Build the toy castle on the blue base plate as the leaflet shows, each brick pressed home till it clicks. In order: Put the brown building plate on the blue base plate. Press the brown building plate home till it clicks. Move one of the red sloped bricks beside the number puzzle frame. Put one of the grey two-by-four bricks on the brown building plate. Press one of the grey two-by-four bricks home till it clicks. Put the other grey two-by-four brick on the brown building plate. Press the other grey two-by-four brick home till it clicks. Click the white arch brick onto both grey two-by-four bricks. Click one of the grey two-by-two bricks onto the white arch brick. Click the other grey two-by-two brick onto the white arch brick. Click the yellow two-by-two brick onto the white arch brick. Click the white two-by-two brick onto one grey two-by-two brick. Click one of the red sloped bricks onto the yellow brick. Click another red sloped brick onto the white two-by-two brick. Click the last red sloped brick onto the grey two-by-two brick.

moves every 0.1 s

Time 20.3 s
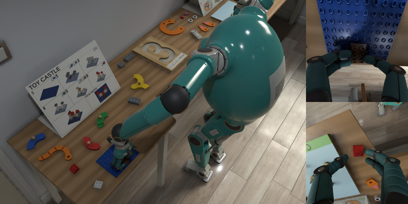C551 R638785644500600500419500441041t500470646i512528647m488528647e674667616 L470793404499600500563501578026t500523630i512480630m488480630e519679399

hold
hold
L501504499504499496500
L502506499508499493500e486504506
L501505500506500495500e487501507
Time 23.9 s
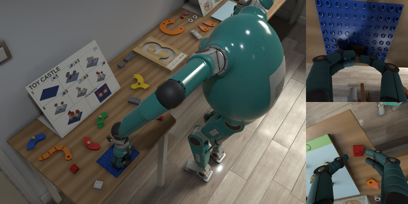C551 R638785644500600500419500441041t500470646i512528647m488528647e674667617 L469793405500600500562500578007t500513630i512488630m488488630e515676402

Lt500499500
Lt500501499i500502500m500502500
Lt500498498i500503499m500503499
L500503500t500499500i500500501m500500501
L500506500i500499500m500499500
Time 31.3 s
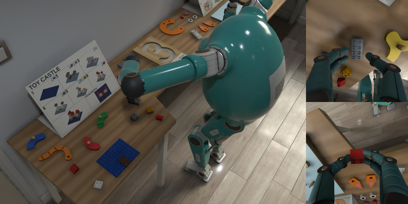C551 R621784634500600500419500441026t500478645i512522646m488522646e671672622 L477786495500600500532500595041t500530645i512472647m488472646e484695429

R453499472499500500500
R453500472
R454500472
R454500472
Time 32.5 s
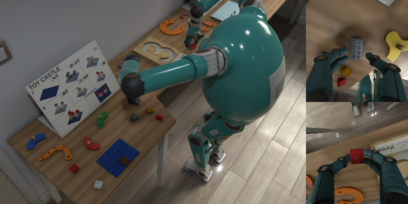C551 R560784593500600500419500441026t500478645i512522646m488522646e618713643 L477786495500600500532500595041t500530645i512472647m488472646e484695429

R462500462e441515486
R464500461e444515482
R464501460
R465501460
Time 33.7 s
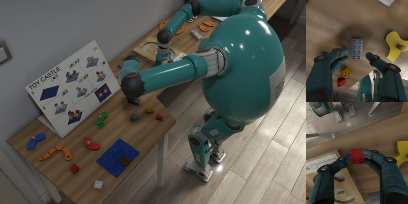C551 R515788543501600500419501441026t500478645i512522646m488522646e560726605 L477786495500600500532500595041t500530645i512472647m488472646e484695429

R486522484
R493519493
R499514499
R501508500
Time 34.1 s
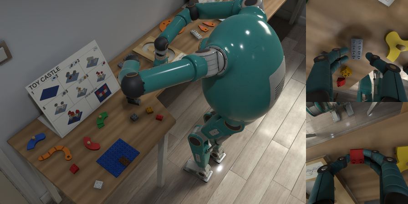C551 R513795540500600500419500441026t500478645i512521646m488521646e557729599 L477786495499600500532500595041t500530645i512472647m488472646e484695429

Rt500513496i500489497m500489497
Rt500505499i500496500m500497500
Rt500499500i500501500m500501500
Rt500498500i500502500m500502500
Rt500497500i500504500m500504500
Rt500496500i500505500m500505500
Rt500493500i500507500m500507500
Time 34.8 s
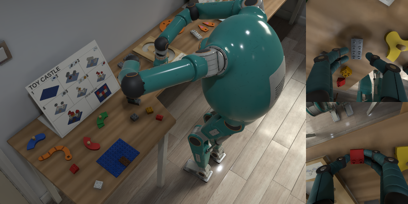C551 R513795540500600500419500441031t500476645i512524646m488524646e557729599 L477786495500600500532500595041t500530645i512472647m488472646e484695429

Rt500492501i500507501m500507501
Rt500492501i500507501m500507501
Rt500493501i500506501m500506501
Ri500506501m500506501
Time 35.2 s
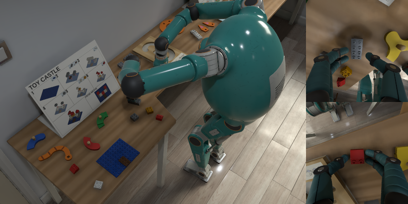C551 R513795540500600500419500441041t500470645i512528646m488528646e557729599 L477786495500600500532500595041t500530645i512472647m488472646e484695429

hold
Rt500501500i500501501m500501501
R500503501500500499500t500506499i500496500m500496500
Rt500511498i500492499m500492499
Rt500513497i500491498m500491498
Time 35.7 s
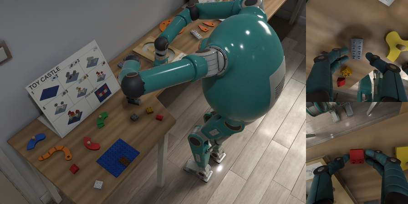C551 R512795540500600500419500441037t500474644i512527646m488528646e557729599 L477786495500600500532500595041t500530645i512472647m488472646e484695429

R502501501t500492501i500506501m500506501
R502493501t500479502i500520501m500519501 L499502500
R502484502t500467501i500531501m500531501 L498505499
R504472508500496500500t500473500i500530500m500531500 L498511499
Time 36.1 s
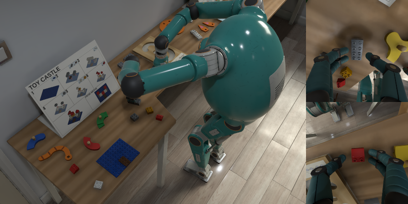C551 R513792540500600500419500441065t500459646i512541647m488541647e557728600 L477787495499600500532500595041t500530645i512472647m488472646e484695429

R510466516500491500500t500479500m500521500 L499515500
R518472529500487500500m500509500 L501515500
R524485539500485499500i500503500 L501512500
R527493544500483499500 L500508500500499500500
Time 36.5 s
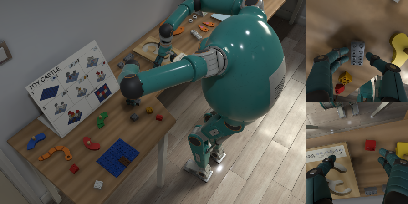C551 R520780552500600500431500428105t500438646i512560647m488561647e563721612 L477793495500600500532500595041t500530645i512472647m488472646e483698430

R528497544500482499500 L500505500t500496500i500504500m500504500
R527500542499482499500e536490535 L500503500t500495500i500505500
R526500541499482499500 Lt500495500m500505500
R525500540500482500500 Lt500495500i500505500m500504500
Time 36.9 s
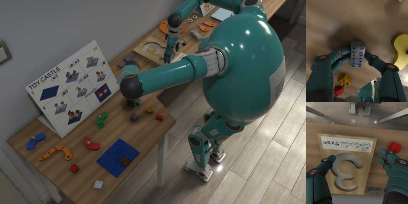C551 R530780568500600500449500414106t500438646i512561647m488561647e579717628 L477794495500600500531500595034t500526645i512475647m488475646e482699430

R524501539500481500500t500501500 Lt500495500i500505500m500504500
R523500538500481500500 Lt500498500i500505500m500504500
R524500538500482499500 Lt500497499i500502499m500502499
R524500538500482499500 Lt500490497i500507498m500506498
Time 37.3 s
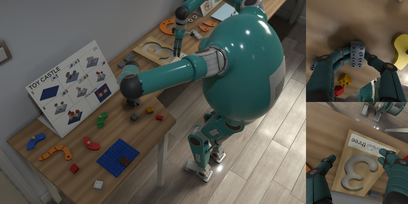C551 R542780587500600500478500402105t500439646i512561647m488561647e596713638 L477794495500600500531500595029t500524646i512478647m488478647e482699430

R523500537500482500500 Lt500484494i500511496m500511497
R523500538500482500500 Lt500482493i500513495m500512496
R524500538500482500500 Li500514495m500513496
R525500539500482500500
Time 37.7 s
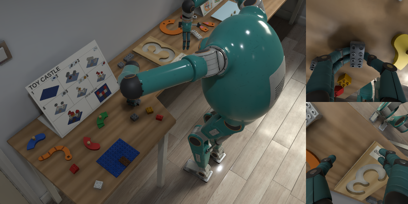C551 R552780603500600500505500400105t500439646i512561647m488561647e614708643 L477794495500600500531500595026t500522645i512479646m488478646e482699430

R526500541500482500500e541482504 Li500514496
R526500542500482500500e539482501
R527501544500482500500e540483499
R527502543500483500500e537485497
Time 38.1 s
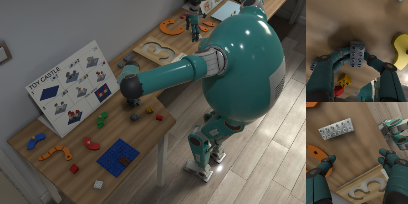C551 R564780621500600500532500405105t500439646i512561647m488561647e632701644 L477794495500600500531500595026t500522645i512479646m488478646e482699430

R525504540500484500500e531487496
R521506534500487500500
R515510525501491500500
R508512513501495500500
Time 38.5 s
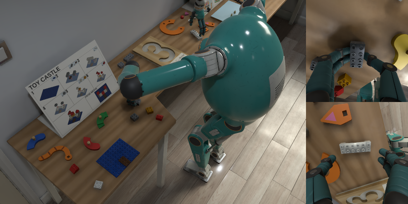C551 R573782636500600500549500413105t500439646i512561647m488561647e642697642 L477794495500600500531500595026t500522645i512479646m488478646e482699430

R503512503
R500507500
R500503500
hold
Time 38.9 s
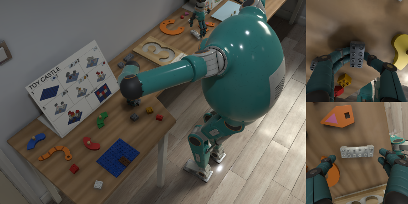C551 R574786637500600500550500414105t500439646i512561647m488561647e642698642 L477794495500600500531500595026t500522645i512479646m488478646e482699430

hold
hold
L500491500
L500482497500501500500
L497474484500503500500
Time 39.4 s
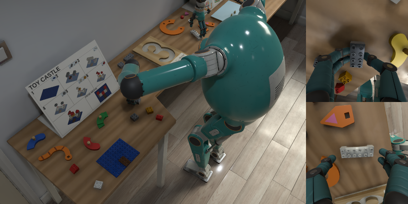C551 R573786637500600500550500414105t500439646i512561647m488561647e642698642 L477791494500600500531500595026t500522645i512479646m488478646e483697429

L495473469500505500500
L493479457500506500500
L492489450500507500500
L492496446500508500500
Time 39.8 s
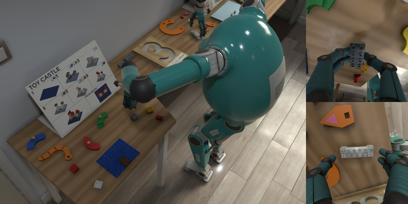C551 R574786637500600500550500414105t500439646i512561647m488561647e642698642 L474782477499600500540500592026t500522645i512479646m488478646e494686416

L491499445500508500500
L491500445499508500500
L491500446499508500500
L491501446499508500500
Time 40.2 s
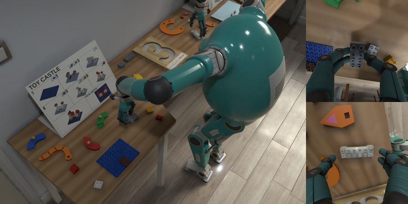C551 R574786637500600500550500414105t500439646i512561647m488561647e642698642 L470782454499600499550501586026t500522645i512479646m488478646e507678407

L491502445499507500500e521488489
L492503448500507500500e517492491
L492506451500507501500e512495494
L494512461499505501500
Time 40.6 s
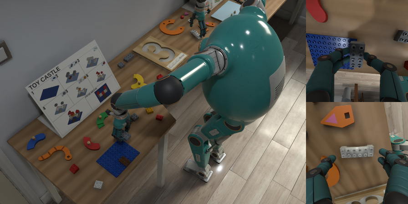C551 R574786637500600500550500414105t500439646i512561647m488561647e642698642 L467783431499600499559501581026t500522645i512479646m488478646e514674404

L496516473499504500500
L498516486
L499513496
L500507500
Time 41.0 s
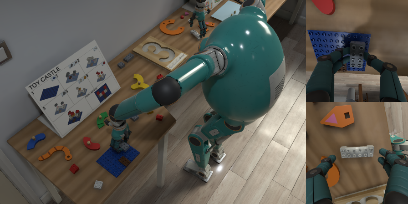C551 R574786637501600500550500414105t500439646i512561647m488561647e642698642 L466789424499600499562501579026t500522645i512479646m488478646e512675405

hold
hold
hold
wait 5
L500502501
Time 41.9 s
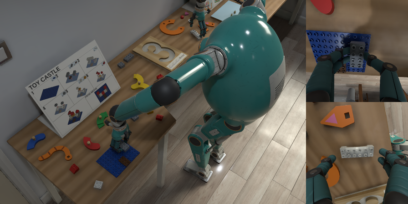C551 R574786637500600500550500414105t500439646i512561647m488561647e642698642 L466790424499600498562502579026t500522645i512479646m488478646e511676405

L500505501
hold
L500503500
L500502500
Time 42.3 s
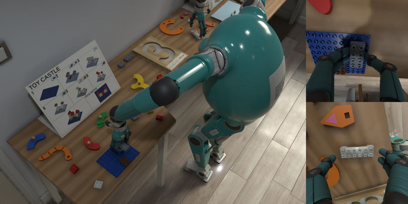C551 R574786637500600500550500414105t500439646i512561647m488561647e642698642 L466791424499600498562502579026t500522645i512479646m488478646e510676405

L500503500
L500504500
L500505500
hold
hold
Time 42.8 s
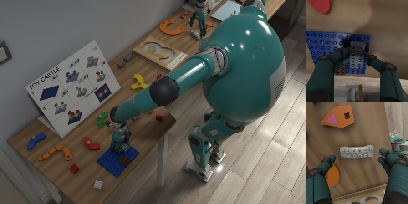C551 R574786637500600500550500414105t500439646i512561647m488561647e642698642 L466792424499600498562502579026t500522645i512479646m488479646e510677405

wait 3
L500502500
L500500500
L500499500
L500498500
L500498500
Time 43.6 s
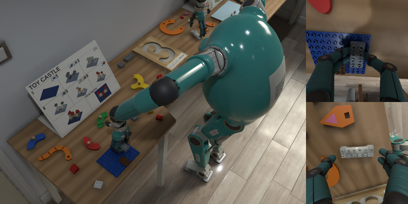C551 R573786637500600500550500414105t500439646i512561647m488561647e642698642 L466792424499600498562502579026t500522645i512479646m488478646e510676405

hold
L500499500
hold
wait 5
L500500500500500501500
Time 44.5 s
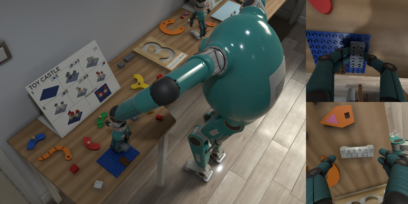C551 R574786637500600500550500414105t500439646i512561647m488561647e642698642 L466791424499600498562502579026t500522645i512479646m488478646e511676405

L499501500
hold
L500502500t500484495i500515495m500513496
L500503500
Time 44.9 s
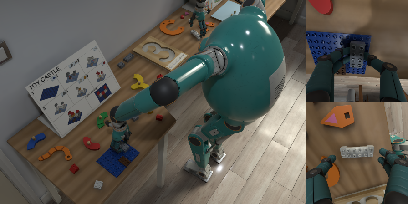C551 R574786637500600500550500414105t500439646i512561647m488561647e642698642 L465791424498600499562502579026t500522645i512479646m488478646e511676405

L500503500
L500503500
L500505500
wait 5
L500503500t500479492i500518493m500516494
L500501500t500484494i500514495m500513496
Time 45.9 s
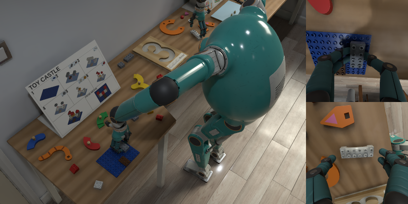C551 R574786637500600500550500414105t500439646i512561647m488561647e642698642 L465792424498600499562502579026t500522645i512479646m488479646e510676405

L500500500t500494499i500505499m500504499
Lt500501500i500499500m500499500
Lt500502500i500498500m500498500
Lt500503500i500497500m500497500
hold
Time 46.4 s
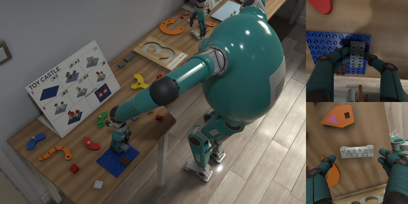C551 R574786637500600500550500414105t500439646i512561647m488561647e642698642 L465792424498600499562502579032t500525645i512476647m488476646e510676405

Lt500501500i500499500m500499500
L500500500
L500498500t500501500i500499500
L500494500
L500490500
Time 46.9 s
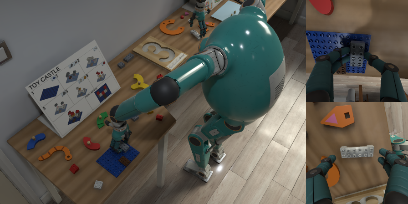C551 R574786637500600500550500414105t500439646i512561647m488561647e642698642 L466791424498600498562502579034t500526645i512475647m488475646e511676405

L500488500
L500489500t500496500i500504500m500503500
L499493499501500499500t500495500i500505500m500504500
L498496498502500498500i500505500
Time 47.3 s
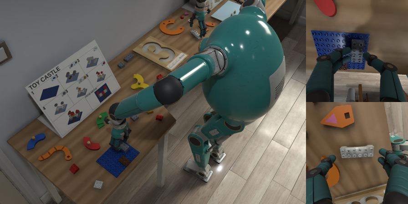C551 R574786637500600500550500414105t500439646i512561647m488561647e642698642 L465786424499600500562501579027t500522645i512478647m488478646e513674404

Lt500495500i500505500m500504500
Lt500495500i500505500m500504500
Lt500495500i500505500m500504500
Lt500495500i500505500m500504500
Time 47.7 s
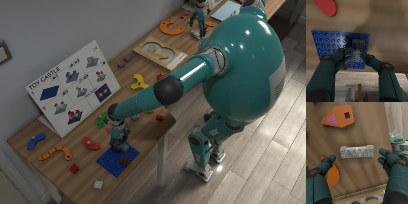C551 R574786637500600500550500414105t500439646i512561647m488561647e642698642 L465786423500600500562500579017t500517645i512483647m488482646e513674404

Lt500495500i500505500m500504500
Lt500495500i500505500m500504500
Lt500496500i500505500m500504500
Lm500504500
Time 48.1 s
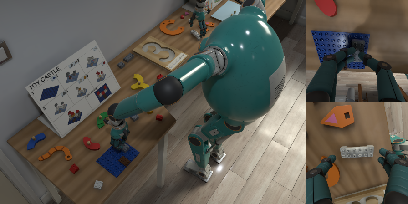C551 R574786637500600500550500414105t500439646i512561647m488561647e642698642 L465786423500600500562500579007t500511645i512489647m488486646e513674404

L500503500m500504500
L500506500t500498499i500502499m500501500
L500508500t500495498i500504498m500502499
L500511500t500495498m500502499
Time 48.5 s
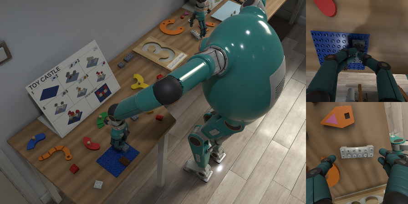C551 R574786637500600500550500414105t500439646i512561647m488561647e642698642 L465787424500600500562500579001t500508644i512493645m488487646e513674404

L500514499
L500516499t500497500i500502500m500504499
L501516500t500498500m500504499
L503515502t500497499i500499502m500502500
